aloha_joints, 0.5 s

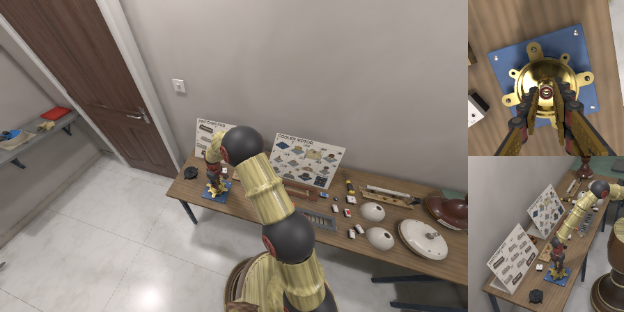R joints -34 41 13 92 0 34 -30, 548 344 69, 0 0 -100, -89 45 0, 19. Torso joints 271. Base. Camera 55 203 957, 64 4 -77, 7 -100 0
[-0.585, 0.708, 0.235, 1.604, 0.001, 0.595, -0.516, 0.15, 0.271, 0.000, 0.000, 0.000]

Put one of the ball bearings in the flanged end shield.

[-0.585, 0.709, 0.238, 1.606, 0.004, 0.588, -0.518, 0.00, 0.271, 0.000, 0.000, 0.000]
